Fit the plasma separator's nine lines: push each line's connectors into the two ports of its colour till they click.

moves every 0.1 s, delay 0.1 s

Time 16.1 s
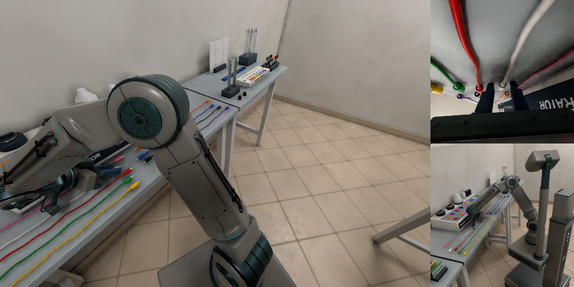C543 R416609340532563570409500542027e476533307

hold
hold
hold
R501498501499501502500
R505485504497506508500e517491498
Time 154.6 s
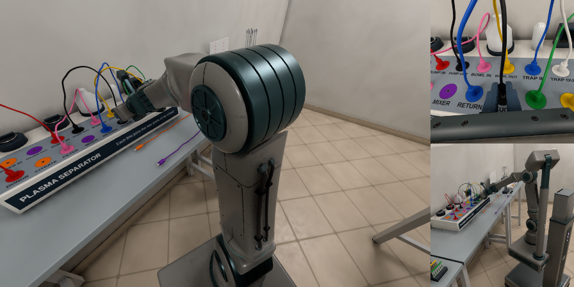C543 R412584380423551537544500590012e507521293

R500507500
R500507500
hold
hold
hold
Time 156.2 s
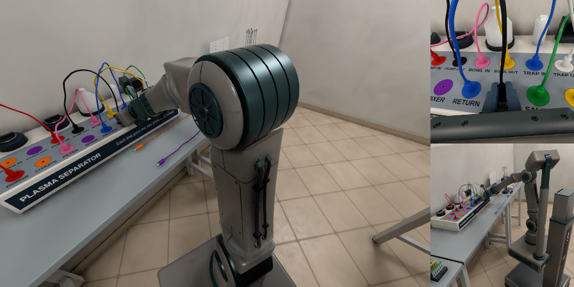C543 R412588380423551538544500590012e506522294

hold
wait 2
R500500500
R500501500500500500510
R500501500500500500509
R500501500
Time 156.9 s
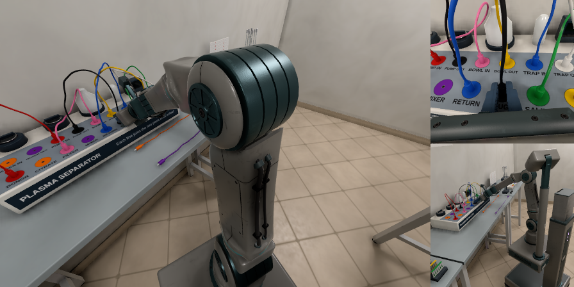C543 R412588380423552537544500590021e506522295

hold
R503499499499501500500
R517490492494503499500
R533480484488506497500
R542478478482510496500
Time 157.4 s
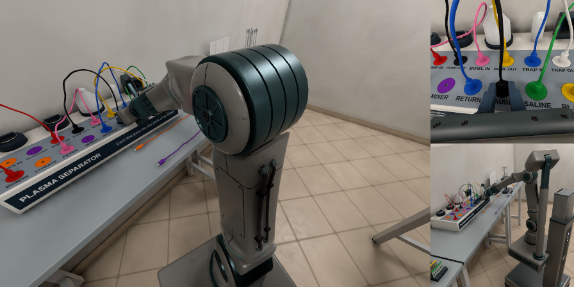C543 R418584377425556536547506588021e509521288

R541485479477513494500
R535495482474515493500
R528501485472515493500
R521507486471515493500
R518510487471516493500
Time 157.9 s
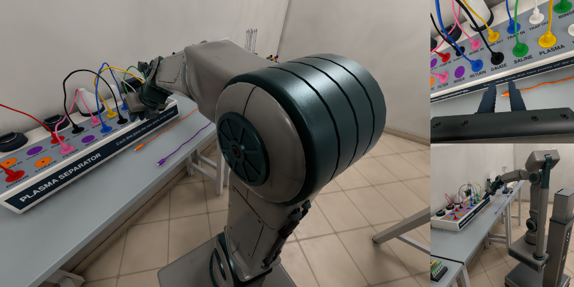C543 R435582368440577524569534564021e514520279

R517511488471516493500
R516510488471516493500
R515510488471515493500
R515510487472515493500
R515509487472516493500
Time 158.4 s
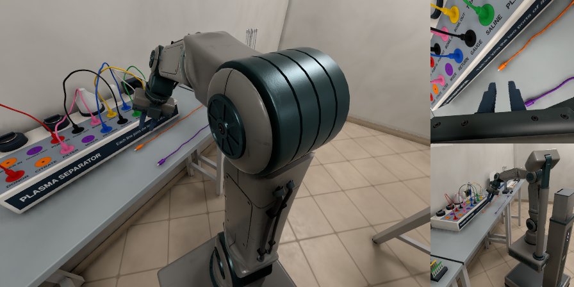C543 R443587361454589496587546520021e511520287

R515508487472516493500
R514508487471515493500
R514508487471515493500
R514508487472516493500
R514508487472516493500
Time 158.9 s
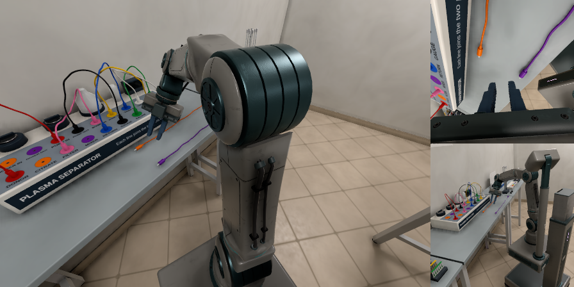C543 R451591354459584465591533474021e509522297

R513510488472515493500
R511514490472515494500
R507523492474514494500
R504529495478512495500
R501522498487507497500
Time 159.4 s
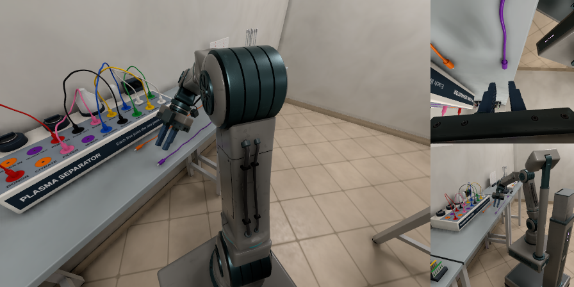C543 R456601349454565439581501441021e507525308

R501509499495503499500
hold
hold
R497508495500498500500
R494516490500496500500
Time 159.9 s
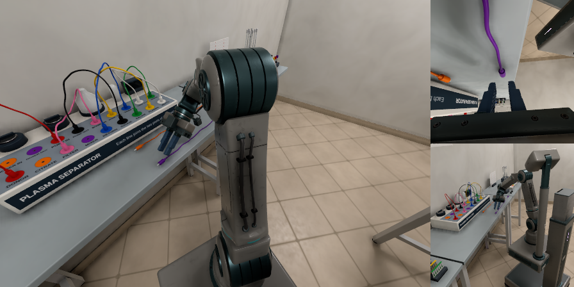C543 R455603349454564438580500440021e507526311

R493518490500496500500
R496515494
R499512498
R500509500
R500505500
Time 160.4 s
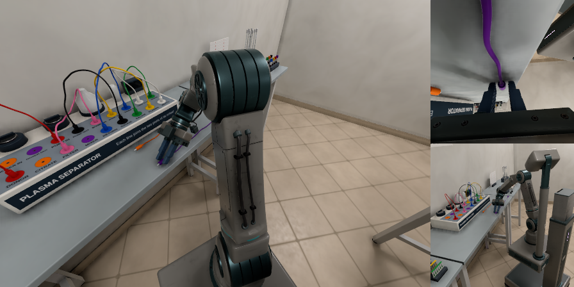C543 R453610346456564436582500443021e505527313

hold
hold
R500503500
R500501500501500499479
hold
hold
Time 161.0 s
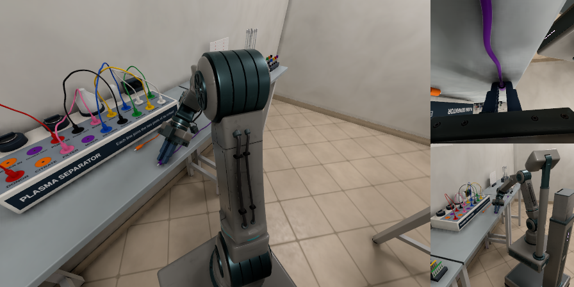C543 R453610346457564436583500444012e505527313

hold
R499498499501500500500
R495485494506496501500
R490472487512492502500
R480474474515489503500
R471486464516489503500
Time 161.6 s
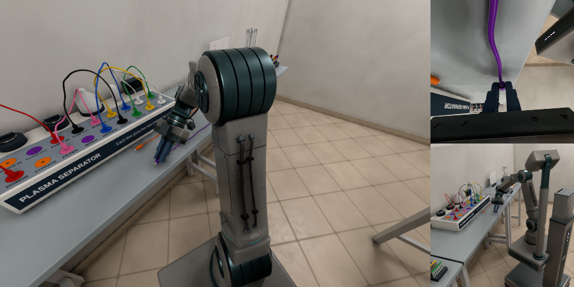C543 R449602341461571442587509452011e506523303

R466494459515489503500
R466496457515489503500
R465497457515489503500
R465497457516489503500
R465496458516490503500
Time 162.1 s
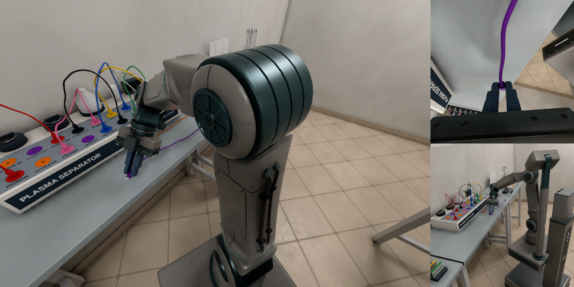C543 R431600320467584457594524475011e509520287

R465496458515490503500
R465496458515489502500
R465496458515489503500
R464494459516489503500
R463493460517488504500
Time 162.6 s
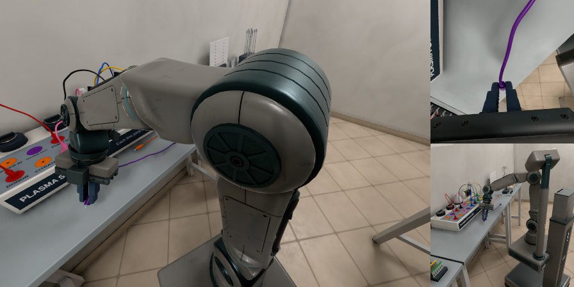C543 R415598301470592473595531498011e509520280

R461490465520486504500
R462487472522484504500
R467481491524483504500
R474476513525483505500
R486474535522484505500
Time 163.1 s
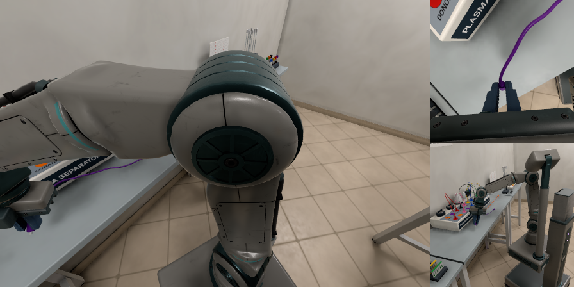C543 R397591289468595501589530535011e502521283

R495474548519487504500
R497477556518488503500
R491480556518488503500
R480487552517488503500
R469493547516489503500
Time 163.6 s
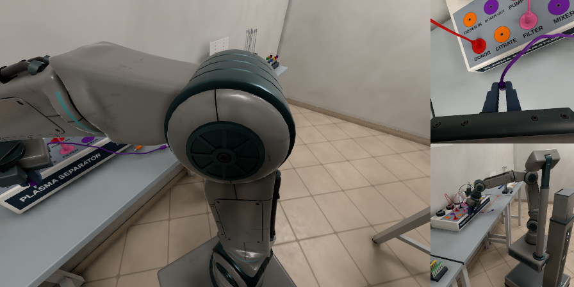C543 R392580314459588523575518564011e501521286

R462500540515491503500
R459504534513492502500
R460505530510493502500e469513527
R462506529508495502500e470515526
R464507528507496502500
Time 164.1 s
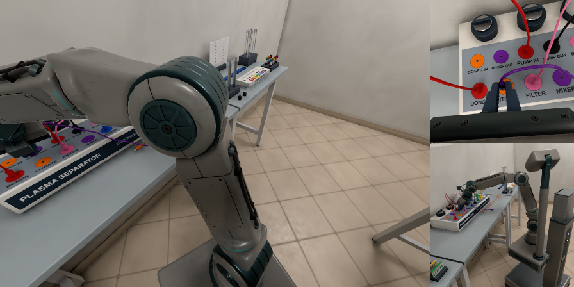C543 R371580334452580536563504577011e486527299

R467506524506496502500
R478504516504497501500
hold
hold
hold
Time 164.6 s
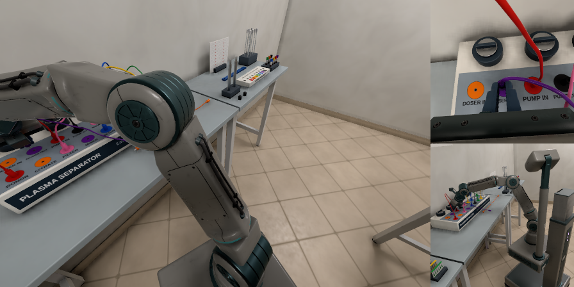C543 R361582341449577538560500580011e478531304

hold
hold
R499504502
R498508505
R498509505
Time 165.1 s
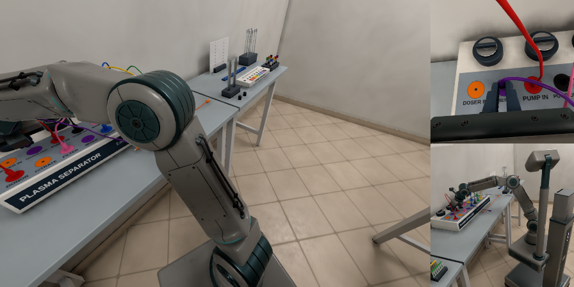C543 R361583342449577538560500580011e477532305

R500507502
R500507500
R500507500
hold
hold
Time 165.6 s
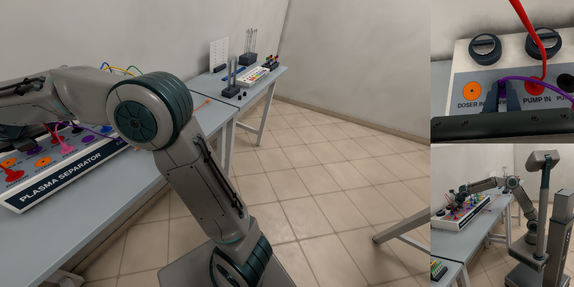C543 R361586343449577538560500580011e477532305

R500503500
hold
hold
R500507500
R499511501
